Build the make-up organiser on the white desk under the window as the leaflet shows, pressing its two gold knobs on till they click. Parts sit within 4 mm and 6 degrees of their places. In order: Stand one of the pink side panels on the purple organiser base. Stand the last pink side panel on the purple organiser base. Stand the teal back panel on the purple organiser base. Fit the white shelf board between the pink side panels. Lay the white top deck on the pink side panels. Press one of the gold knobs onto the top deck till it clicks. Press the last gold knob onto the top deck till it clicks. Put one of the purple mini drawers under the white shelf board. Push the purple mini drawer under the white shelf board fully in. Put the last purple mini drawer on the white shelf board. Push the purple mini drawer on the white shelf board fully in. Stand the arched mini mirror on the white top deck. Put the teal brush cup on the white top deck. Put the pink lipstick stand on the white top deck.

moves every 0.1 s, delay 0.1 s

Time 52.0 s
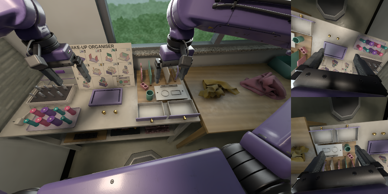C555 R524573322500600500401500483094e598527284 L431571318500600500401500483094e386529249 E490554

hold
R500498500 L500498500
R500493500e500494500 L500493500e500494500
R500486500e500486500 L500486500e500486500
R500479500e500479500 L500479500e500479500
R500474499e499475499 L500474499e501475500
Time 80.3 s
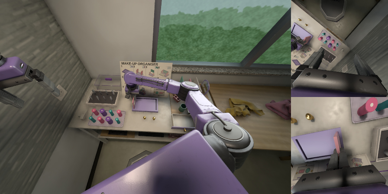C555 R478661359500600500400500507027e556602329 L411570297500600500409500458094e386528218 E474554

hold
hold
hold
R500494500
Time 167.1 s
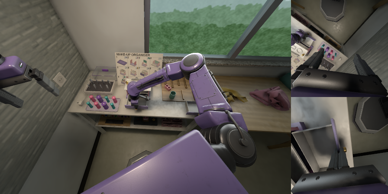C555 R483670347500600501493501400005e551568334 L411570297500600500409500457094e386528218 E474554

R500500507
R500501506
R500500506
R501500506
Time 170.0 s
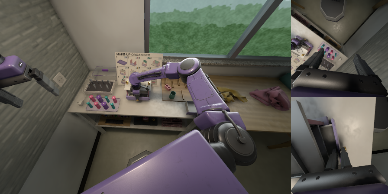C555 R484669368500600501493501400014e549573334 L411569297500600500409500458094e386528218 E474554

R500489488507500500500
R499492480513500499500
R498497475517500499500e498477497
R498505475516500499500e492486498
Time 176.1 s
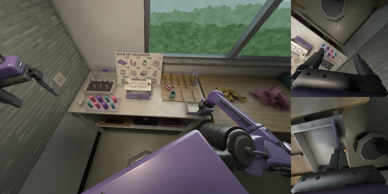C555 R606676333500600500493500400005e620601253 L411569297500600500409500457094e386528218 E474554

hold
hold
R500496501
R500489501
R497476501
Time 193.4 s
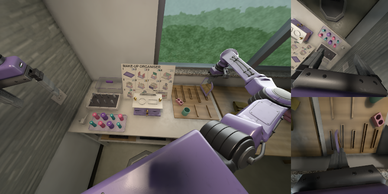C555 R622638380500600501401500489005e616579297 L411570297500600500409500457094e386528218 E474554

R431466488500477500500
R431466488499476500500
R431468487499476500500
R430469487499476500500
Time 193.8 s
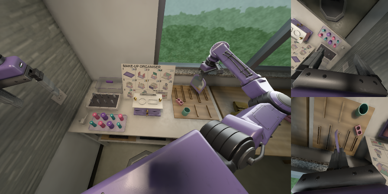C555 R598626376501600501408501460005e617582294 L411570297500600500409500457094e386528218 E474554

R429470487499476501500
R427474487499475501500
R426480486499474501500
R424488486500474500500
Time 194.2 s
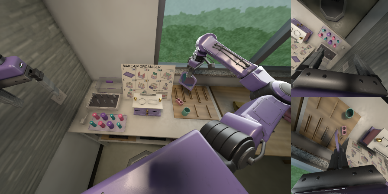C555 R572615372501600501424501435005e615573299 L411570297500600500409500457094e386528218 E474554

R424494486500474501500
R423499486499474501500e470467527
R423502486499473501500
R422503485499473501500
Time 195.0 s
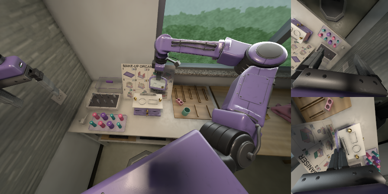C555 R519613364501600502479502402005e592550318 L411570297500600500409500457094e386528218 E474554

R464517493499488501500
R480520495499493501500
R491517497
R498511499
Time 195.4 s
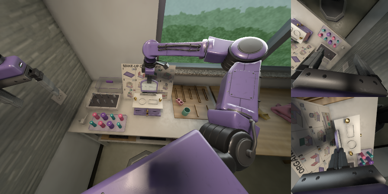C555 R507619362500600501493501400005e581549324 L411570297500600500409500458094e386528218 E474554

R500506499
hold
hold
hold
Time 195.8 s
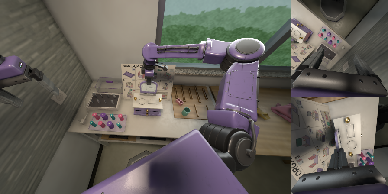C555 R506621362499600501493501400005e580550324 L411570297500600500409500457094e386528218 E474554

R500501500
R500502500
R499503499
R498504499
R498505499
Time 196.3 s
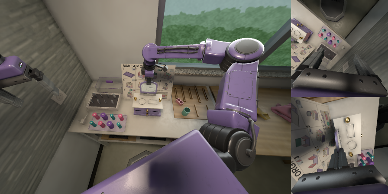C555 R506622362499600501493501400005e580550324 L411570297500600500409500457094e386528218 E474554

R499505499
R499505499
R499505499
R500506500
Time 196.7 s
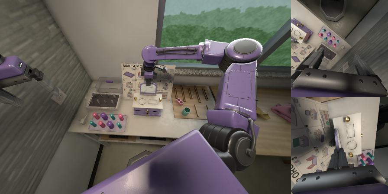C555 R506624361499600501493501400005e580550325 L411570297500600500409500457094e386528218 E474554

R500506500
R500506500
R500505500
R500505500
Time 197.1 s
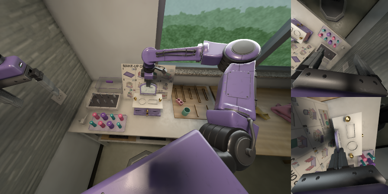C555 R505626361500600501493501400005e579551325 L411570297500600500409500457094e386528218 E474554

R500505500
R500505500
hold
hold
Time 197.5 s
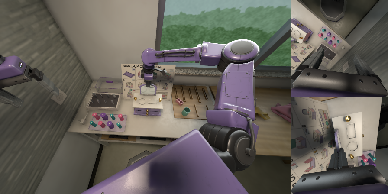C555 R505627362500600501493501400005e579551326 L411570297500600500409500457094e386528218 E474554

hold
R501504500499500500500
hold
hold
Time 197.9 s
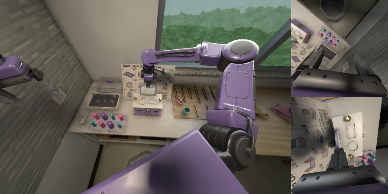C555 R505627362500600501493501400005e579551326 L411570297500600500409500458094e386528218 E474554

R500502500
R500500500500500500519
hold
hold
hold
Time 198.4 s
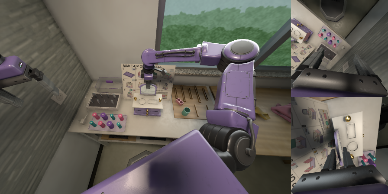C555 R505627361500600501493501400024e579551325 L411570297500600500409500457094e386528218 E474554

hold
hold
hold
hold
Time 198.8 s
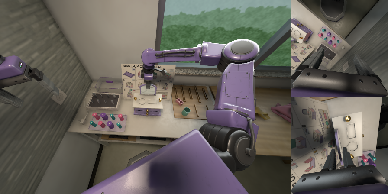C555 R505627362500600501493501400024e579551326 L411570297500600500409500457094e386528218 E474554

hold
hold
hold
R500494500e502501500
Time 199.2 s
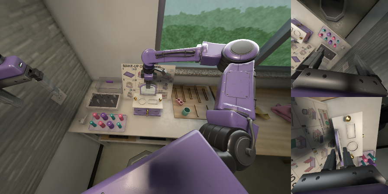C555 R505627362500600501493501400024e579551326 L411570297500600500409500458094e386528218 E474554

R500486499
R502476499
R507471497500500500540
R519477493500500500540
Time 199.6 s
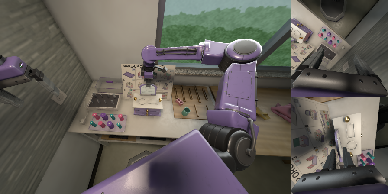C555 R506622361500600501493501400024e580551325 L411570297500600500409500458094e386528218 E474554

R532488489500500500536
R546502485e545516480
R555511482e551526475
R558521481e552535471
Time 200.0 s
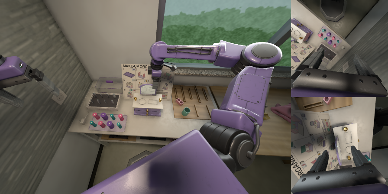C555 R518618357499600502493502400072e590551320 L411570297500600500409500458094e386528218 E474554

R557528480499500499500e548540468
R555533481
R554535481
R554536481
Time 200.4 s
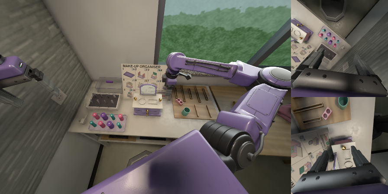C555 R538628350499600501493501400072e608565308 L411570297500600500409500457094e386528218 E474554

R554536481
R554536481
R554536481499500499500
R554536481
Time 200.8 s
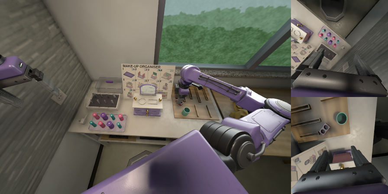C555 R557641343499600501493501400072e619586289 L411570297500600500409500457094e386528218 E474554

R553536482
R546537484
R536536488
R522530493
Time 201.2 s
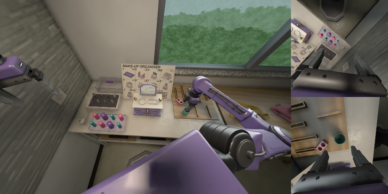C555 R575654337499600500493500400072e620600267 L411570297500600500409500457094e386528218 E474554

R510521497
R503512499
hold
R500502500
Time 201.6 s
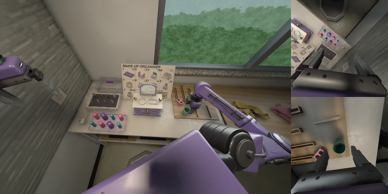C555 R579661335500600500493500400072e620603261 L411570297500600500409500457094e386528218 E474554

hold
hold
R500500500
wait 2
R500505500
R500510500e498505499
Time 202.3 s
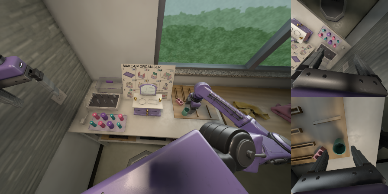C555 R579662335500600500493500400072e619604262 L411570297500600500409500457094e386528218 E474554

R500519501e496508500
R500524500e496509500
R501523500e497506500
R500517500e497506500
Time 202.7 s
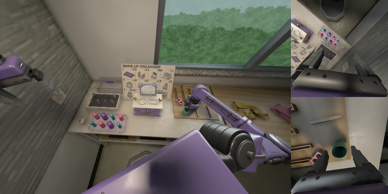C555 R579668336500600500493500400072e618606262 L411570297500600500409500458094e386528218 E474554

R500509500
R500504500
hold
R500500500500500500470
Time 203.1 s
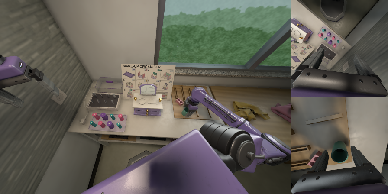C555 R579672336500600500493500400072e618607261 L411570297500600500409500458094e386528218 E474554

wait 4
R500500500500500500494
hold
hold
R500494500
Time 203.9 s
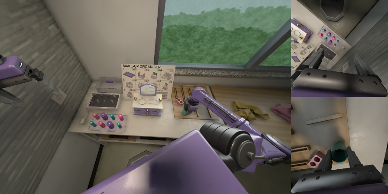C555 R579672336500600500493500400047e618607262 L411570297500600500409500457094e386528218 E474554

R498486500
R490474501
R479464502e505487517
R463456504e506480532
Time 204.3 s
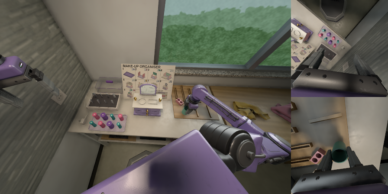C555 R577666336500600500493500400047e619605262 L411570297500600500409500457094e386528218 E474554

R450453506e504473547
R442452507
R439452508
R437452508
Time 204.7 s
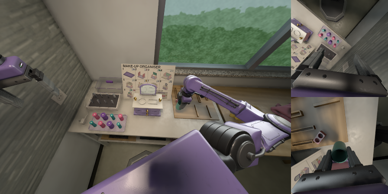C555 R560649338501600500493500400047e620596277 L411570297500600500409500458094e386528218 E474554

R435454507
R432462508
R428472509
R424486510e435435553
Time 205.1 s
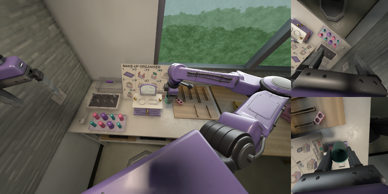C555 R536634341501600500493500400047e613571303 L411570297500600500409500457094e386528218 E474554

R421496509e428452546
R423503508e427471539
R429506508
R443512506
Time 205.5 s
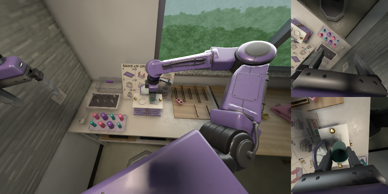C555 R506632345502600500493500400047e581549324 L411570297500600500409500457094e386528218 E474554

R459517505
R478519503
R491517503
R498511502
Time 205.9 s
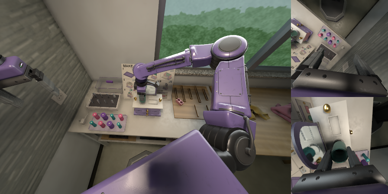C555 R495638346501600500493500400047e570549328 L411570297500600500409500458094e386528218 E474554

R500506501500501501500
hold
hold
hold
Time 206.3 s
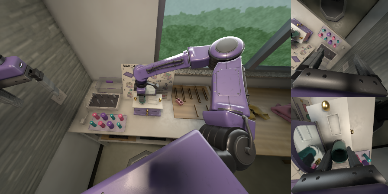C555 R495640347500600500493500400047e569551328 L411570297500600500409500458094e386528218 E474554

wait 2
R500502501501500500500
R500504501
R500505500
R500505500
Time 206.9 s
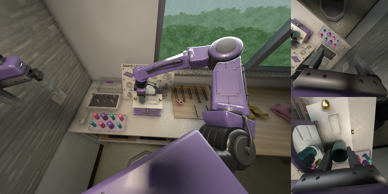C555 R495641347500600501493501400047e569551329 L411570297500600500409500457094e386528218 E474554

R500506500
R501506500
R500506500
R500505500e499506502
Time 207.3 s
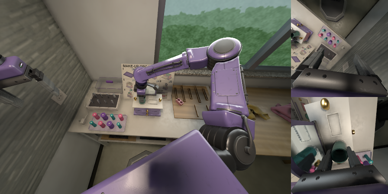C555 R495643347500600501493501400047e568551329 L411570297500600500409500457094e386528218 E474554

hold
hold
hold
R500501500500500500500
R500500500500500500516
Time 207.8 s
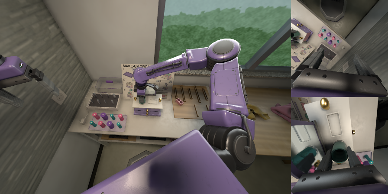C555 R495644347500600501493501400047e568553330 L411570297500600500409500458094e386528218 E474554

hold
hold
hold
hold
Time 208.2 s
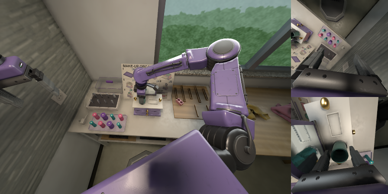C555 R495644347500600501493501400063e568552329 L411570297500600500409500457094e386528218 E474554

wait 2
R500495500
R500487500
R500474500
R502462500500500500488
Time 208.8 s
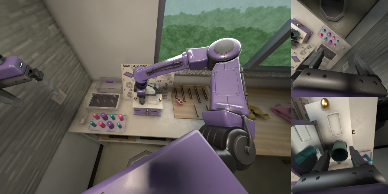C555 R495642347500600501493501400063e569551329 L411570297500600500409500458094e386528218 E474554

R510452502500503500500e519483488
R521446504500507500500e528484484
R534449506500511500500
R544458508499514500500
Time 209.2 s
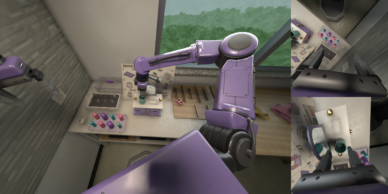C555 R498626348500600501489501401051e575546325 L411570297500600500409500457094e386528218 E474554

R549477508499516499500
R551496509499517499500
R553519510499517499500e541524484
R556534511500518499500e542535484
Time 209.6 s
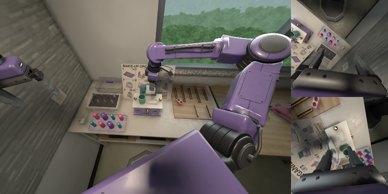C555 R516616351500600501468501405051e594547315 L411570297500600500409500458094e386528218 E474554

R557544511500519499500
R558545511500519499500
R558546510500519500500
R558546510500519500500
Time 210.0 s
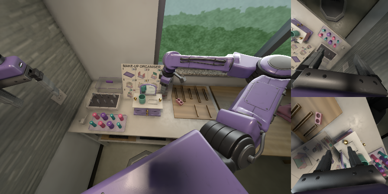C555 R537631354500600501447500415051e608562307 L411570297500600500409500458094e386528218 E474554

R557546510500519500500
R557546511500519499500
R557546510499519499500
R554544509499518499500
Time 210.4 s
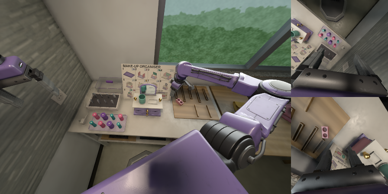C555 R558647358499600500429500430051e616579297 L411570297500600500409500458094e386528218 E474554

R544542507500514499500
R531538505501510499500
R517530503501506499500
R508520502
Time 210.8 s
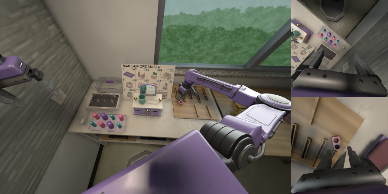C555 R572662360499600500418499443051e617584293 L411570297500600500409500457094e386528218 E474554

R502510501
R501505500
hold
R500501500
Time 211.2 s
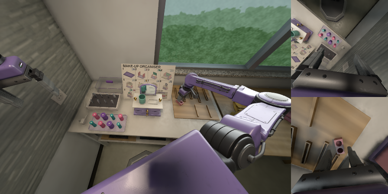C555 R574666361500600500417500444051e617583294 L411570297500600500409500457094e386528218 E474554

hold
hold
hold
R500505500
